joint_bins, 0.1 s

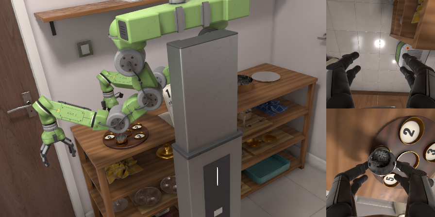R joints -40 41 11 42 141 117 -15, 519 170 80, -1 -1 -100, -96 -27 1, 50, tips 18 -30 146, 18 36 148, -18 41 147, -18 -41 147. L joints 59 -20 64 69 59 -147 91, 278 525 121, 0 0 -100, 1 -100 0, 99, tips 18 58 147, 18 -58 147, -18 -58 146, -18 58 146. Torso joints 758. Base. Camera -966 644 883, 79 -42 -45, -51 -85 -9

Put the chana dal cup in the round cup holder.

128 130 124 125 131 121 131 71 128 128 128 128 128 128 128 128 128 128 128 128 128 128 128 128 128 128 128 202 128 128 128 128 128 128 128 128 128 128 128 128 128 128 128 128
